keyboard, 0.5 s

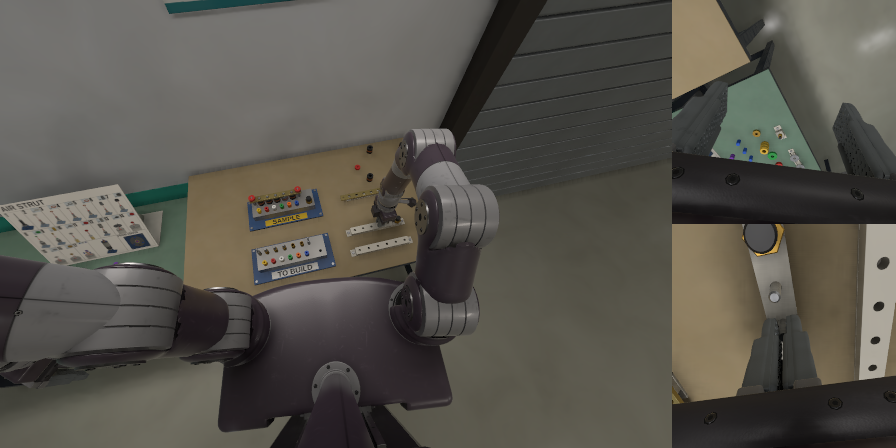R 174 823 440, 0 100 0, 24 0 -97, 7. L -491 557 6, 1 100 0, -37 1 -93, 94. Base. Camera 866, 0 89 46, 100 0 0

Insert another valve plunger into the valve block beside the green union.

R> a63 r50 s20 x7
